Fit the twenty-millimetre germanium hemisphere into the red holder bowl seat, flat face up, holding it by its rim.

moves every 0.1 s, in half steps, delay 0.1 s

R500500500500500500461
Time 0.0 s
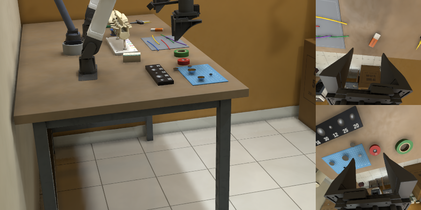C522 R515610698498600500488499599075 L497611845499600499487501599075

R498510488499488504500
R495526470495470510500
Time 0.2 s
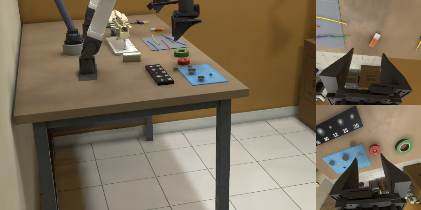C522 R515610698498600500488499599050 L497611845499600499488501599075

R491544451493448517500
R486560435488428523500
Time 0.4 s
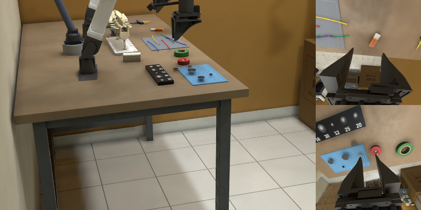C522 R515611696496600499478500597036 L497611845499600499488501599075

R488568435487418525500
R493572444489416525500
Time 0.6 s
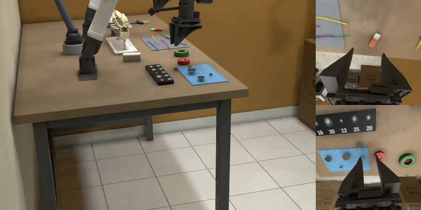C522 R514616691491599494457501590036 L497611845499600499488501599075

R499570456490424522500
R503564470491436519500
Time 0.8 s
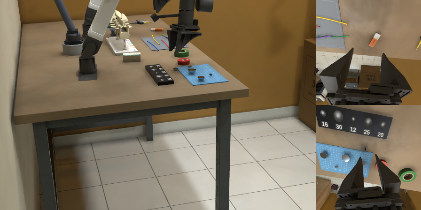C522 R513621686486598488436500577036 L497611845499600499488501599075

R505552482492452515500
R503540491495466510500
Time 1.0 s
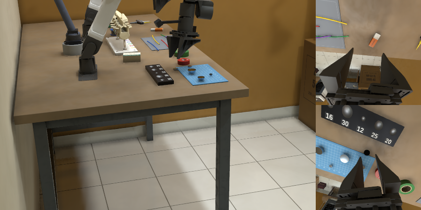C522 R514626683484597483423499564036 L497611845499600499488501599075

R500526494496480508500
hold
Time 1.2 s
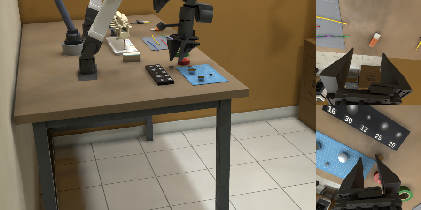C522 R514628683484597481418498557036 L497611845499600499488501599075

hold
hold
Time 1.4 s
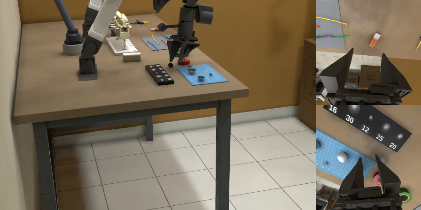C522 R514629683484597480417497556036 L497611845499600499488501599075

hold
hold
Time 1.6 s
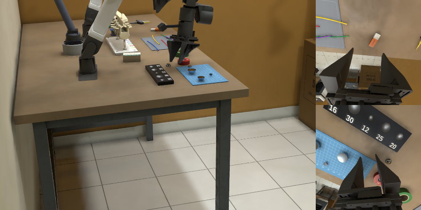C522 R514629683484597480417497556036 L497611845499600499488501599075

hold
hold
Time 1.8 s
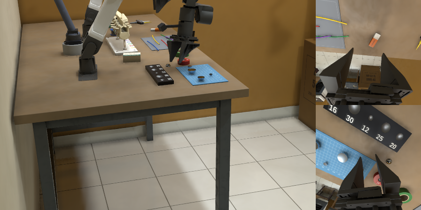C522 R514629683484597480417497556036 L497611845499600499488501599075

R494506508492482501500
R489500518484466501500
R484496528475448502500
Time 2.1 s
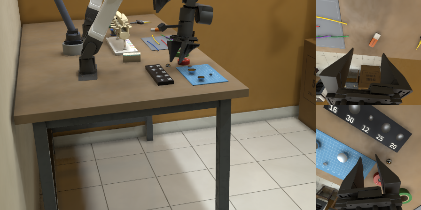C522 R514629683484596479416498554036 L497611845499600499488501599075

R484488535471436501500
R482486537466430500500
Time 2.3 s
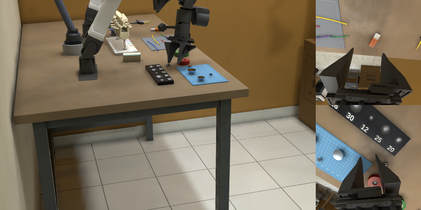C522 R512630685485594471409499542036 L497611845499600499488501599075

R483490539465428501500
R483496539465428503500
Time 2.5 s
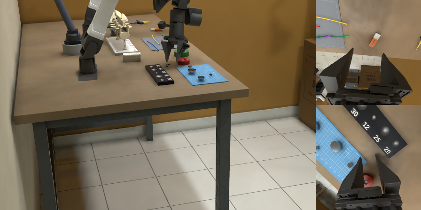C522 R511629688492591460403501523036 L497611845499600499487501599075

R484500535467434502500
R488506527473444502500
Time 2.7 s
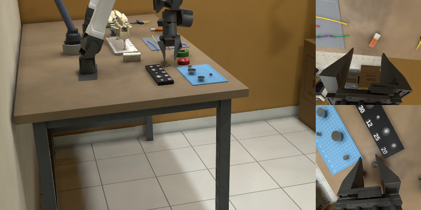C522 R509629692500586450400502502036 L497611845499600499488501599075

R493508519477454501500
R500508513485466500500
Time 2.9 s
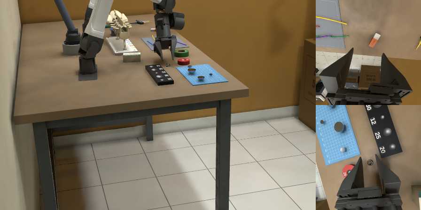C522 R508630694509582443401500484036 L497611845499600499488501599075

R502504506489476499500
R501500504
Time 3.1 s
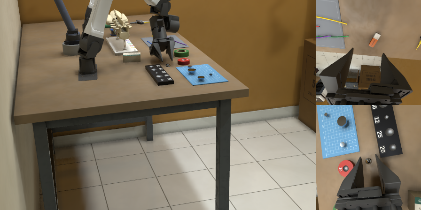C522 R508631696514579440404498473036 L497611845499600499488501599075

hold
hold
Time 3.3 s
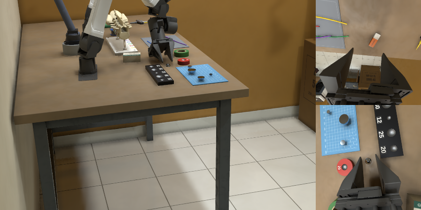C522 R508632696517578439405497469036 L497611845499600499488501599075

hold
R508502506497498497495
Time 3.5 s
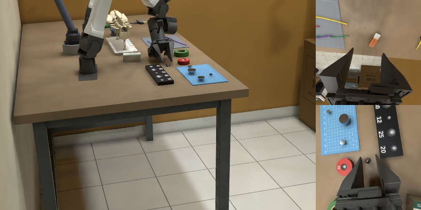C522 R507632696517578439405497469036 L497611845499600499488501599075

R512512511
R514516512
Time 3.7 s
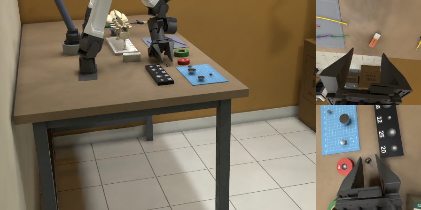C522 R508632696518577439405497469031 L497611845499600499488501599075

R512518511497500499500
R505514503498500501500
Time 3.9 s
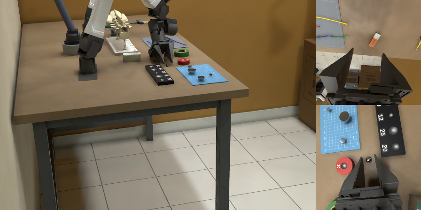C522 R508634697517577439405497469031 L497611845499600499488501599075

R499514498496500501500
R497514499
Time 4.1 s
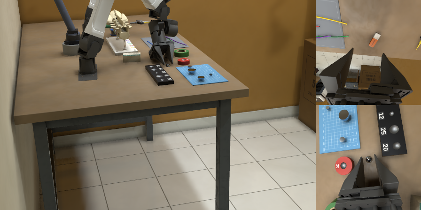C522 R508635697517577438405496469031 L497611845499600499488501599075

R497516497
hold
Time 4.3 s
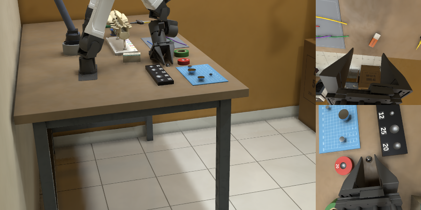C522 R508635697517577438405496469031 L497611845499600499488501599075

R497516497
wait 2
R499510496505500503500
R498506494512502505500
R499508496514502504500
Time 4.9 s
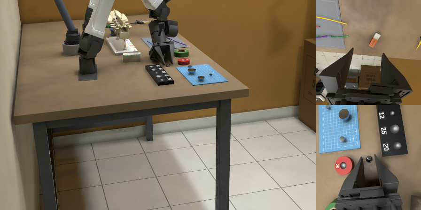C522 R509635697516577439405496469031 L497611845499600499488501599075

R499506498513502502500
hold
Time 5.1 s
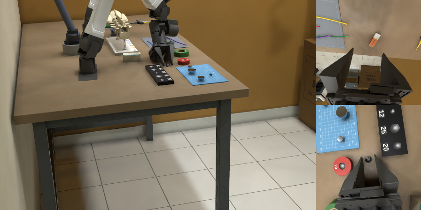C522 R508636697515580441405495469031 L497611845499600499488501599075

hold
R500504500502500499494
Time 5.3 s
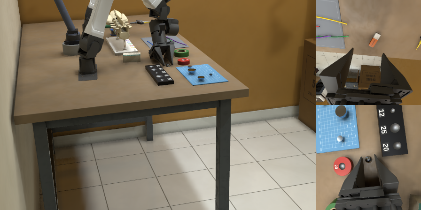C522 R508636697515581443405495469031 L497611845499600499488501599075

R500502500500500500486
hold
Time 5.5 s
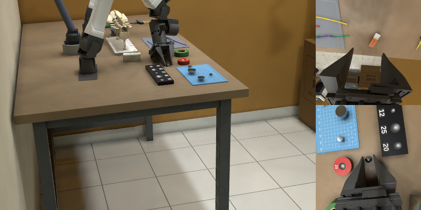C522 R508636697515580442405495469019 L497611845499600499488501599075

R500502500500500500497
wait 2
R502490499504500501500
R504478501511502501500
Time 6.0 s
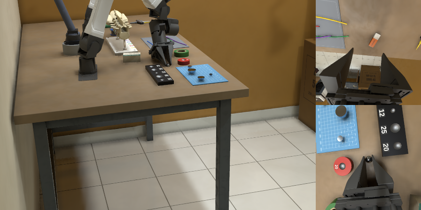C522 R508636697515580442405495469019 L497611845499600499488501599075

R505466503522508503500
R508458504533520506500
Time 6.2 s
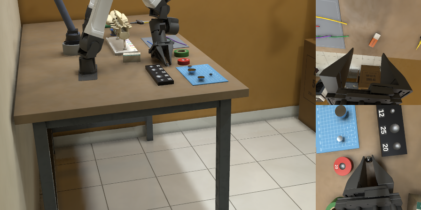C522 R508635696513582444405495469019 L497611845499600499488501599075

R509458503548540506500
R507464502558558505500
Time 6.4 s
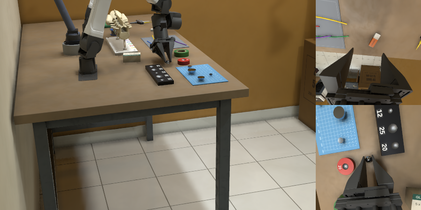C522 R508632697508588452403495475019 L497611845499600499488501599075

R507472502566574498500
R508480504570582490500
